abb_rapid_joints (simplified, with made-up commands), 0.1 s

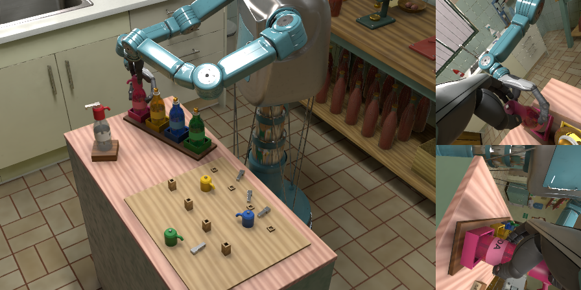R joints 55 9 -45 51 101 -81 -154, 520 22 970, 36 74 -57, -90 43 -1, 47, tips 15 11 125, 21 73 126, 5 73 125. L joints 71 18 -59 75 82 -75 -33, 524 19 1063, 0 0 -100, -16 99 0, 38, tips 15 -20 125, 24 -73 125, 6 -73 125. Torso joints 395. Base. Camera 602 1689 2098, -17 -75 -63, -98 22 0
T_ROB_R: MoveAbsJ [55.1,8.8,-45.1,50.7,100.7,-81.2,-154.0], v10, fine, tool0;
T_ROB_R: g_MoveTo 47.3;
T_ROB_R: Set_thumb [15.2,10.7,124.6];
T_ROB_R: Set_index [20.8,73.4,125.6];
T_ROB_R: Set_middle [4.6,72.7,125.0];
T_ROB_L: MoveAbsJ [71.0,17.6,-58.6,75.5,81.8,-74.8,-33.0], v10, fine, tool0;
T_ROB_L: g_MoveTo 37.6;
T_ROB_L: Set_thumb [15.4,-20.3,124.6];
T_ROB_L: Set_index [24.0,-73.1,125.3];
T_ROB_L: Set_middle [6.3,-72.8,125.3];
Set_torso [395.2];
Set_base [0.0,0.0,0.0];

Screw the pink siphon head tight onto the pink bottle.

T_ROB_R: MoveAbsJ [55.2,8.8,-45.0,50.6,100.7,-81.2,-154.0], v10, fine, tool0;
T_ROB_R: g_MoveTo 32.5;
T_ROB_R: Set_thumb [17.6,39.0,119.5];
T_ROB_R: Set_index [20.2,56.5,121.6];
T_ROB_R: Set_middle [4.2,62.0,122.1];
T_ROB_L: MoveAbsJ [70.7,17.7,-58.6,75.8,81.3,-74.5,-32.4], v30, fine, tool0;
T_ROB_L: g_MoveTo 28.9;
T_ROB_L: Set_thumb [15.4,-25.4,124.6];
T_ROB_L: Set_index [24.0,-68.1,125.3];
T_ROB_L: Set_middle [6.3,-67.8,125.3];
Set_base [-0.1,0.2,0.0];
